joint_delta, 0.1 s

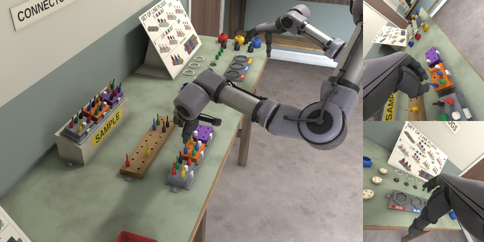R joints 0 -10 110 -11 -60 2, 514 -232 142, 23 0 -97, 97 -10 23, 96, tips 15 -12 123, 26 105 124, 5 106 125, -16 106 122, -40 102 103. L joints -3 42 100 70 -66 -66, 442 409 91, 19 9 -98, -43 90 0, 11, tips 14 -35 123, 22 -59 124, 5 -63 126, -12 -43 56, -28 -40 52. Torso joints 547. Base. Camera -78 1185 786, 47 -68 -56, -82 -57 0

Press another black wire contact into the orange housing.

R501502500501500501500 L556434501382482605504t501503501i500497501m500500500r500501504l500501503 B500500500
